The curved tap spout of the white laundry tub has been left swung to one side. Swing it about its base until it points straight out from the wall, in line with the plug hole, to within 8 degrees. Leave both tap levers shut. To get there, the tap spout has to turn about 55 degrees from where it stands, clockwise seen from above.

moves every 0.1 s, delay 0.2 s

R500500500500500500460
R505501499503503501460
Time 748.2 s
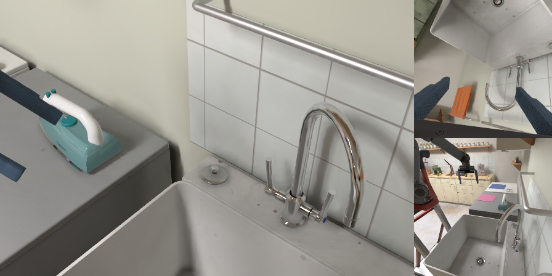C540 R442617385580558485513507599128e396525303

R513504496507507501460
R524507493512513502500
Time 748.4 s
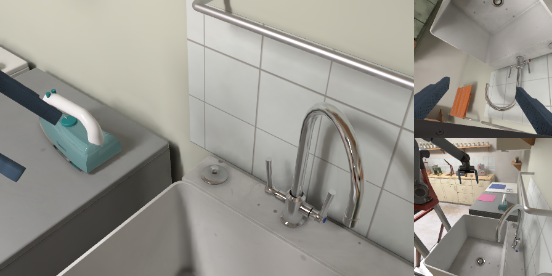C540 R443617385580559485515506599128e397525303

R531510492516518503500
R537512491520521504464
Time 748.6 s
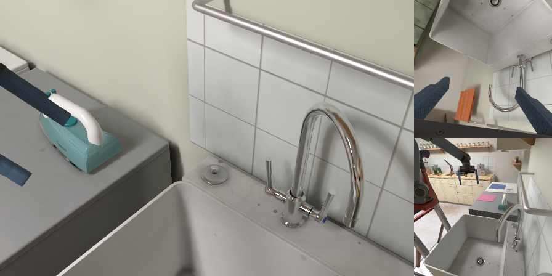C540 R448618383577561483524497597111e398525303

R540513490522523505500
R542513489523524505500
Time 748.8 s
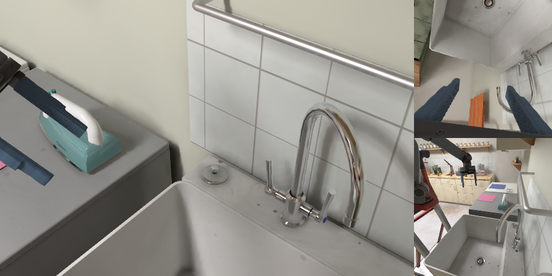C540 R458622381571567480543481588075e399525302

R543513491523524504500
R543512491523524504500
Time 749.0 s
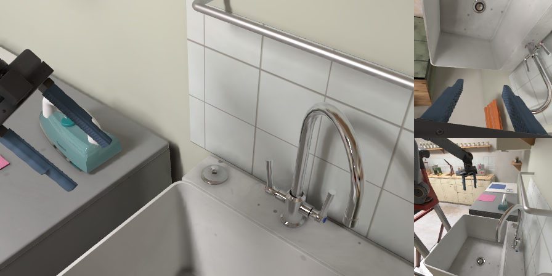C540 R465624379566572479556472578075e401525301

R543513491523524505500
R542512492523524504500
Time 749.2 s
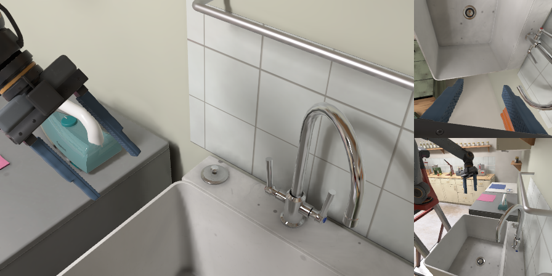C540 R475627377560578480570462561075e403525301

R542512493523524504500
R543512493523524504500
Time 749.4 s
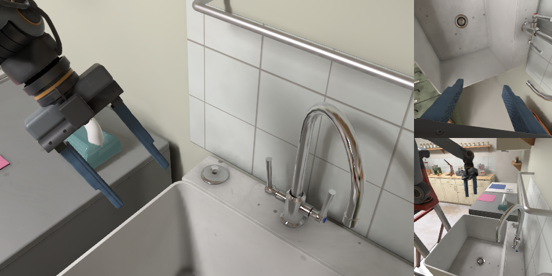C540 R486631374552584485582455534075e405525301

R544512492523524504500
R544512493523524504500
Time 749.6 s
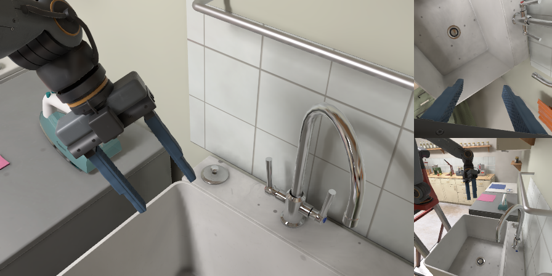C540 R494633373548587489587454516075e407525301

R544511494523524504500
R544512494523524504500
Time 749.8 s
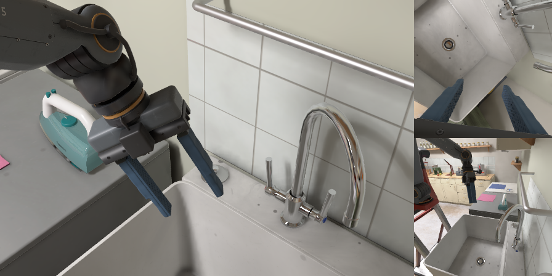C540 R503635371544590496589456491075e410526302

R545511494523524504500
R545511493523524504500
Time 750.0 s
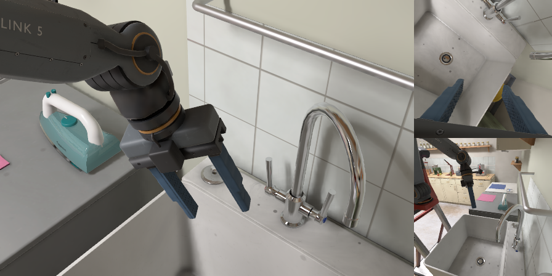C540 R513638370541591504587463468075e414526303

R545510494523525504500
R542509494522523503500
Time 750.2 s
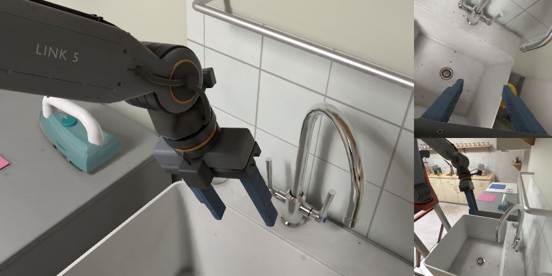C540 R523641368539591512580473447075e419527303

R537508495519519503500
R528506496514515502500
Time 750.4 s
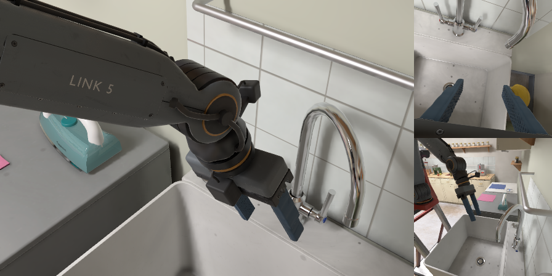C540 R532643367539590521570486430075e425529304

R519505497510510501500
R510502498506506500500
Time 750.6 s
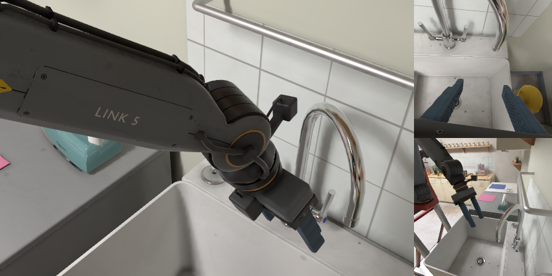C540 R539644365540588526561496421075e429530304

hold
R501500501
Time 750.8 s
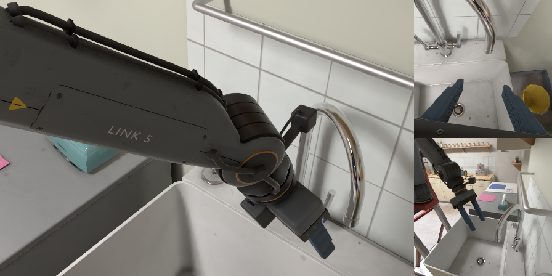C540 R541645365541587528557500418075e430530304

R500500500
R500500500500500500477
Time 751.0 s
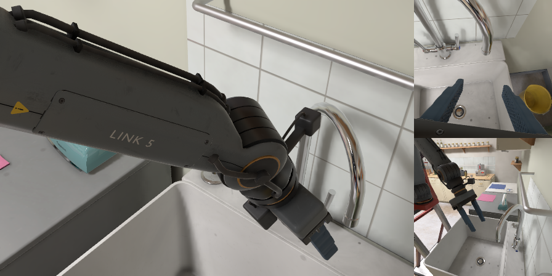C540 R542645365541587528556500417075e430530304

R505501503500498500500
R514505508500494500500
R523509514500490500500
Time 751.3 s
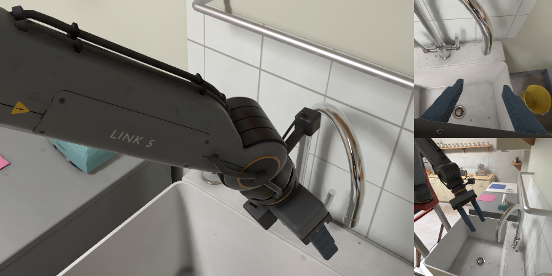C540 R542645365541586529557500418075e431531304

R529511518501487499500
R530511522501486499500
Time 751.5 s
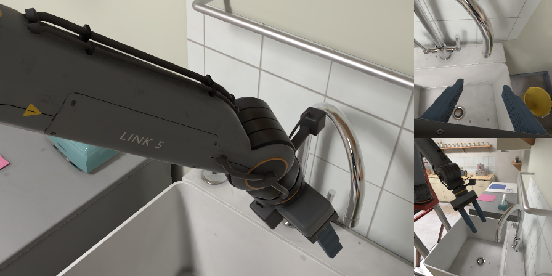C540 R545646367539587531561500421059e437533306

R529511524502485499500
R524510523502485498500
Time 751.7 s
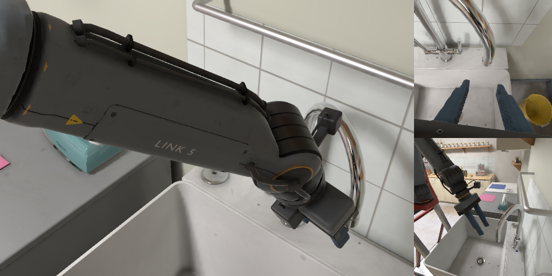C540 R554649373535586536571500430052e444537309

R518508520501487498500
R512505517501489499500
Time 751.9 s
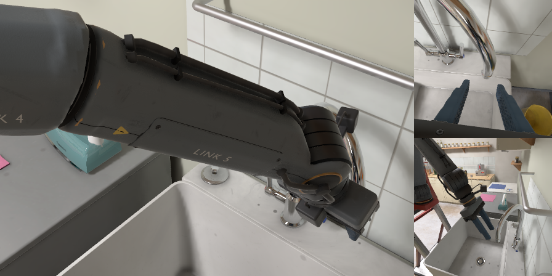C540 R558651377532586540577501436052e451541312

R509504513501492499500
R505502509501494499500
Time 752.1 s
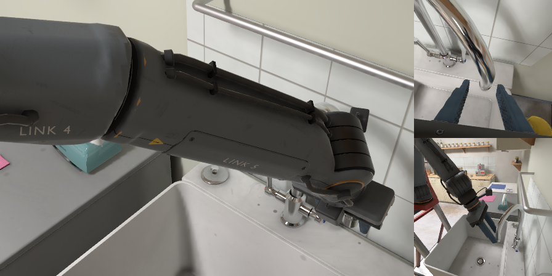C540 R562653382528585544584500445052e455545313

R503501507501496500500
R502501503
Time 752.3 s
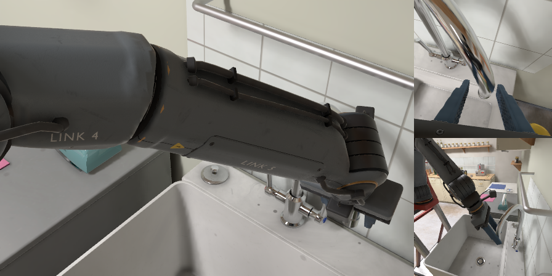C540 R563654383527585545586500448052e457546314

hold
hold
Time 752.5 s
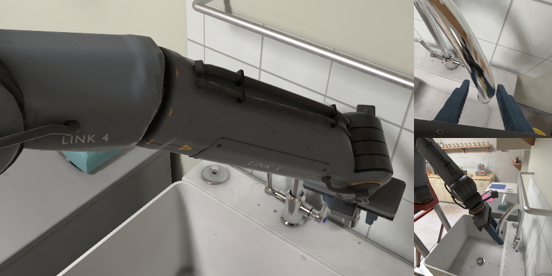C540 R564654385526585546587500451052e458547314

R500500500500500500467
hold
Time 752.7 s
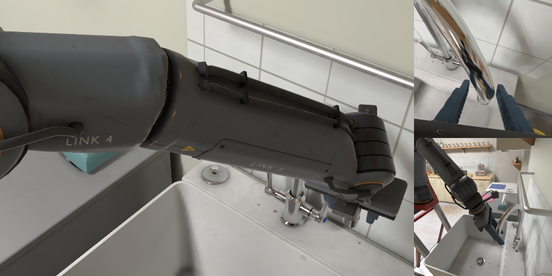C540 R564654385526585546587500451052e458547314

hold
hold
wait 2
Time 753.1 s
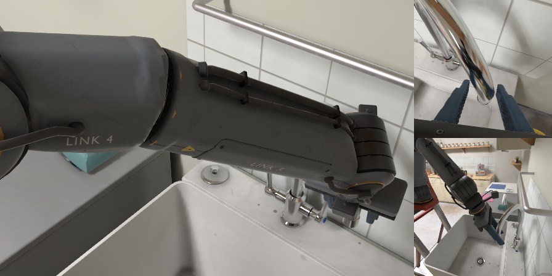C540 R564654385526585546587500451047e458547314

hold
R496500500500502500500
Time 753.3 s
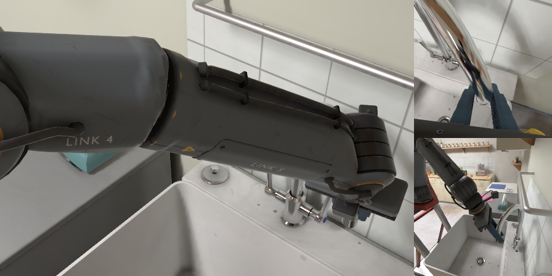C540 R564654384526585546587500451024e458547314

R491500498500505500494
R484500497501510500500
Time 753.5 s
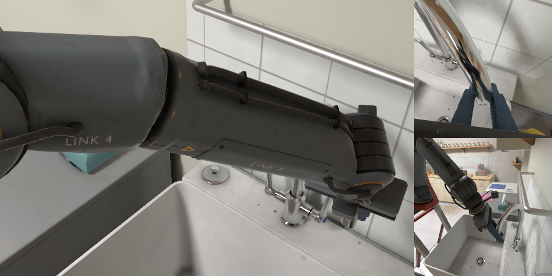C540 R564654384527585546587500450024e457546314

R478500496501514501500
R474500497500516501500
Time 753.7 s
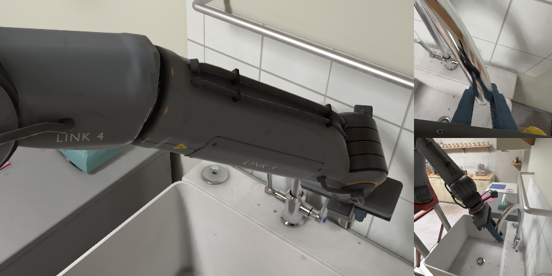C540 R561654383531585544582499443024e454544314

R473500498500516501500
R473500500500516501500
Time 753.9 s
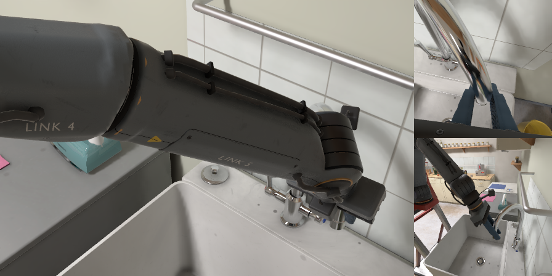C540 R557654383535585540577499436024e448540314

R473501501501516501500
R473501503501516501500
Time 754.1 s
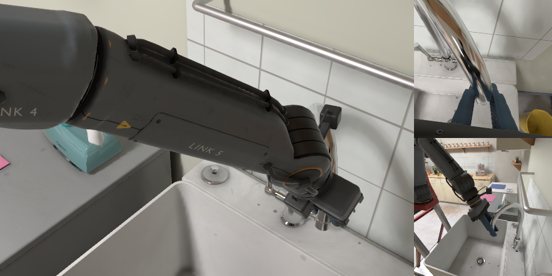C540 R551654382539585535568499427024e443537314

R473501505501516501500
R474501507501516501500
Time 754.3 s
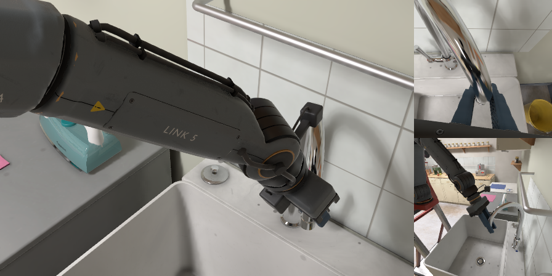C540 R545654382544585530558499419024e438535314

R474501508501516501500
R475501509501516501500
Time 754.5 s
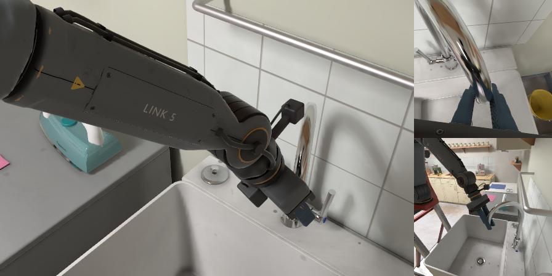C540 R540654383547585525548499412024e434534315

R475501511501516500500
R478501511501515500500
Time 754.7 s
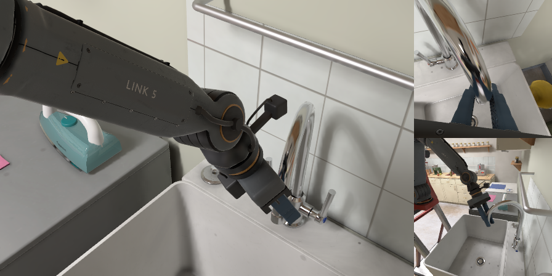C540 R535654385549585518536499407024e431534317

R482501510501513500500
R487501508501510500500
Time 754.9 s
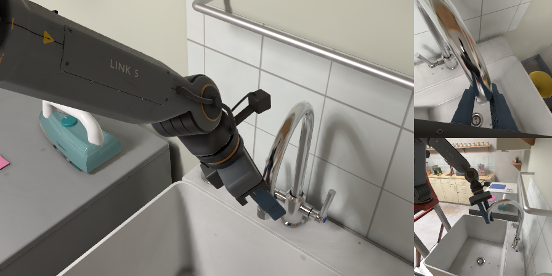C540 R528654388552585511522499402024e429534319

R490501506501506500500
R494501503501503501500
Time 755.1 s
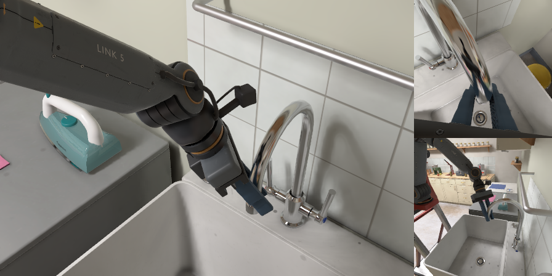C540 R525654390553585506514499401024e428534321

hold
hold
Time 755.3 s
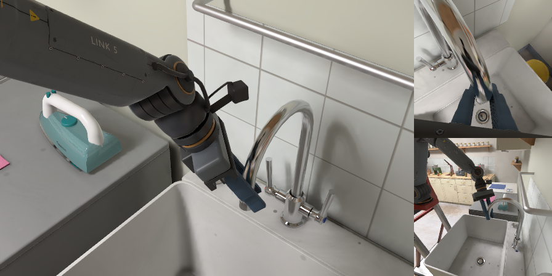C540 R524654391553585505512499401024e428534322

R500500500500500500500
hold
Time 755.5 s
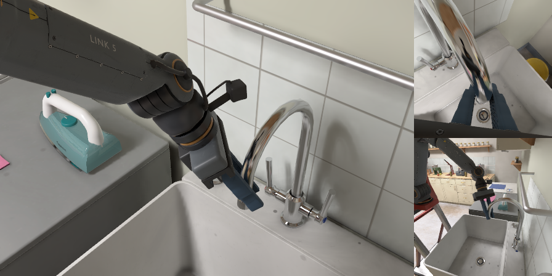C540 R524654391553585505511499401024e428534322

hold
hold
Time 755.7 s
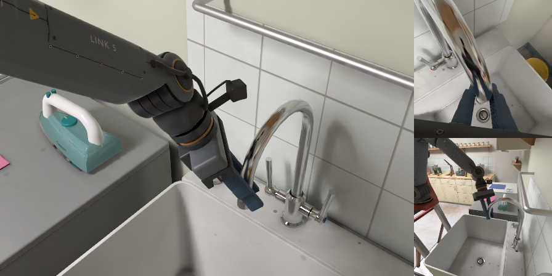C540 R524654391553585505511498401023e428534322

hold
R500500500500500500531
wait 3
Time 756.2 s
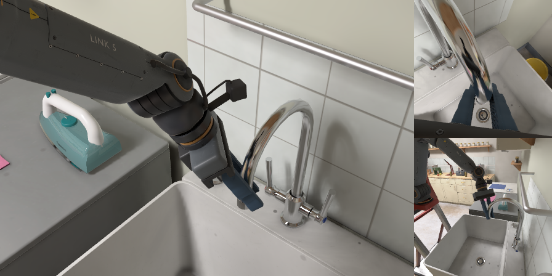C540 R524654391553585504511498401027e428534322

hold
hold
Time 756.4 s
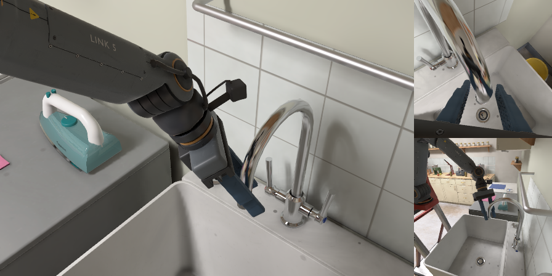C540 R524654391553585505511498401054e428534322

R496498499501499500500
R486495498501497501500
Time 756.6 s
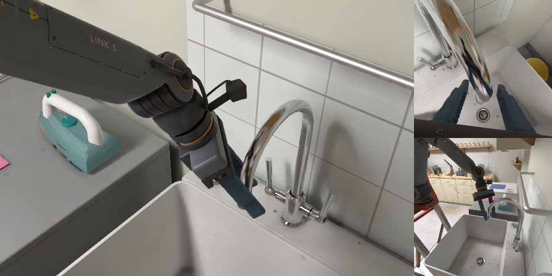C540 R524654391553585505511498401054e428534322

R475490495501493502500
R465485492500490503500
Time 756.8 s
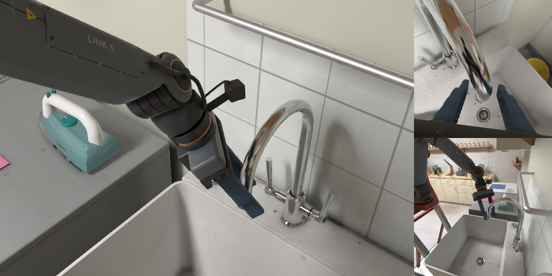C540 R521653391552585506513499401054e426533320

R459482487499489503500
R458481484499489503500
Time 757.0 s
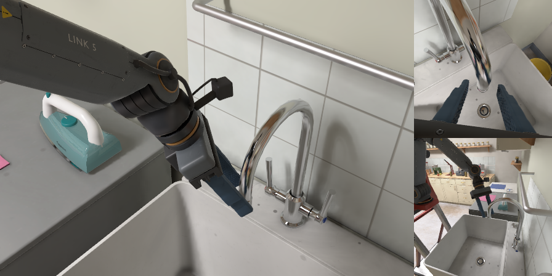C540 R512648388549586511523500403054e421530315

R461482482499490503500
R467484483499491503500
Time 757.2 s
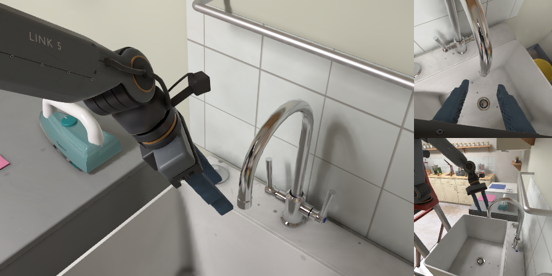C540 R503644385547587515530500405054e414527307

R475488486499493503500
R482491489500496502500
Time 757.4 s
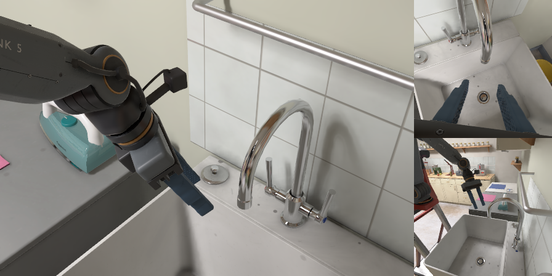C540 R497642382545588517535500406054e408525300

R489495493500497501500
R496498497
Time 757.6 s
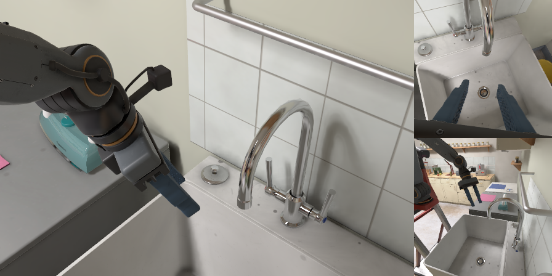C540 R493640379543588518538500408054e404525295

hold
hold
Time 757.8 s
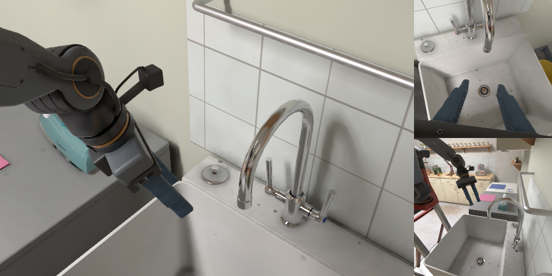C540 R492639379543588519540500408054e403524294

hold
hold
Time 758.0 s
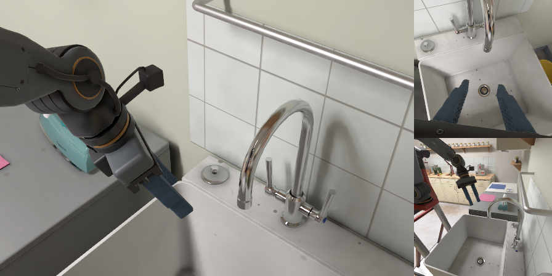C540 R492639379543588519540500408054e403524294

hold
hold
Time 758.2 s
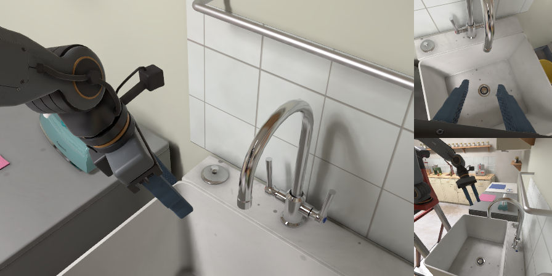C540 R492639379543588519540500408054e404524294

hold
hold
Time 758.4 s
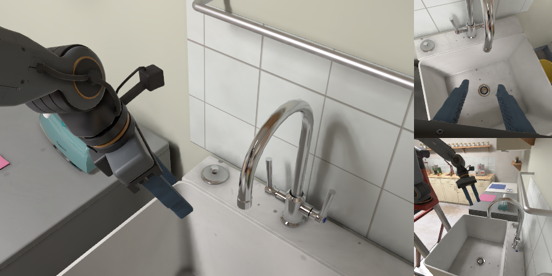C540 R492639379543588519540500408054e404524294

hold
hold
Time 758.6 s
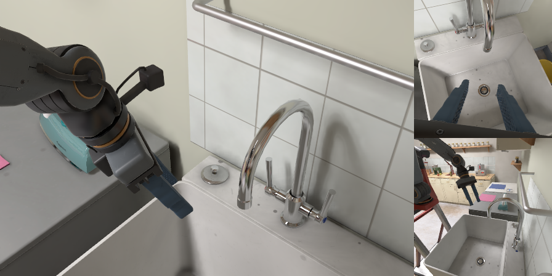C540 R492639379543588519540500408054e404524294

hold
hold
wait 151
done
